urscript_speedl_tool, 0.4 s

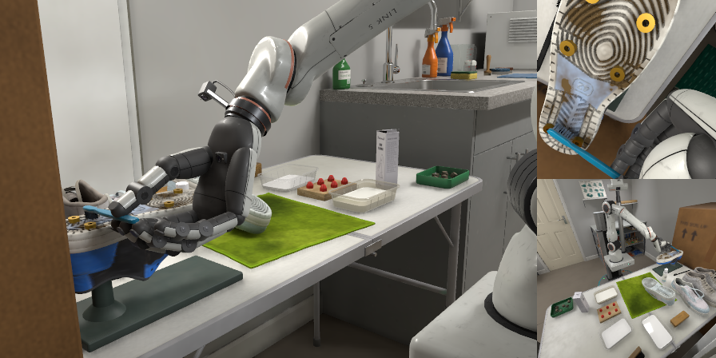R -178 197 610, -77 11 -63, 13 99 2, 0, tips 20 54 176, 30 74 178, 6 75 178, -18 73 173, -39 74 155. Base. Camera 1072, -1 24 97, 100 3 0

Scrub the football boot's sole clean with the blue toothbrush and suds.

speedl(in_tool([-0.017, 0.012, 0.002, 0.01, 0.00, -0.06]), a=5)
rq_move(255)
set_thumb([0.000, 0.000, 0.000])
set_index([0.000, 0.000, 0.000])
set_middle([0.000, 0.000, 0.000])
set_ring([0.000, 0.000, 0.000])
set_little([0.000, 0.000, 0.000])
set_base([0.000, 0.000, 0.000])
